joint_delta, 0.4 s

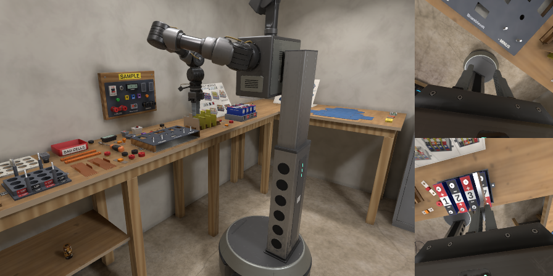R joints 118 55 -137 64 -77 24 -84, 518 -620 1104, 0 1 -100, -2 -100 -1, 8. L joints 108 25 -120 135 -63 -3 34, 380 190 1033, 0 0 -100, 34 -94 0, 46. Torso joints 845. Base. Camera -533 1231 1321, 60 -74 -30, -78 -62 0

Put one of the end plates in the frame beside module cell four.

R444508497461546500477492 L500501500502500499500500 B500500500
